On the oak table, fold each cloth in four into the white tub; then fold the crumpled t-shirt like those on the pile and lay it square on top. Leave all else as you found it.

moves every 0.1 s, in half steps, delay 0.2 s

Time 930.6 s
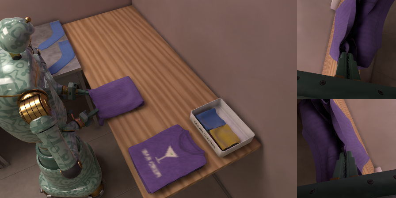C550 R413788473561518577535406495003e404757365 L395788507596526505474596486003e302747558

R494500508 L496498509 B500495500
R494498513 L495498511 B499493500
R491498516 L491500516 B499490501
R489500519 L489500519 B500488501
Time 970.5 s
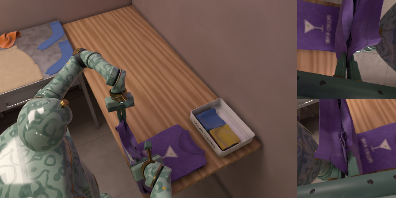C550 R483718355465572560589506545008e503662252 L466715398503595469407492464005e417680467

R500504500 L500506500
R502504501 L502506501
R508504503499498502500 L507506505
R515504506 L513506506500498503500
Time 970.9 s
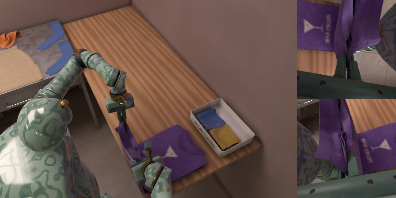C550 R484719355465572560589506545008e504663252 L466716398503595469407491464005e417681467

R520504509499498504500 L519506508499498504500
R522504510 L519504508498498503500
R521504508498498503500 L518504510498498503500
R519502508 L516504509498498503500
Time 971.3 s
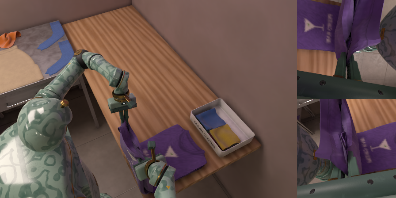C550 R486720356464572559589507546008e505664254 L468718399502595469407490464005e418682466

R520502509498500503500 L517506507499498504500
R522504510499498504500 L519506508
R523508509 L520508509499498502500
R525512510499498502500 L522512510498498503500
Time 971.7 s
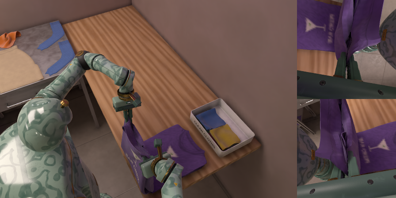C550 R491721359461572558588510547008e507665257 L472719401500595468408487463005e420683466

R524514512498500503500 L520514509498498503500
R524514512498500503500 L522516510498498503500
R524512512499498502500 L522516510498498503500
R524512512499498502500 L520514509
